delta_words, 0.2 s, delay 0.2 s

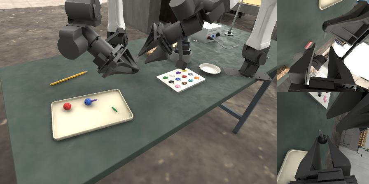R 5 281 482, 77 61 -19, 58 -80 -17, 22. L 36 254 516, -78 59 18, -62 -76 -20, 37. Camera 375, 4 61 79, 100 -6 0

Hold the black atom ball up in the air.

R left 26 down 10 near 38 tipnear 4 ccw 1 tipleft 11 close 10 L right 45 up 41 away 4 tipleft 1 open 13
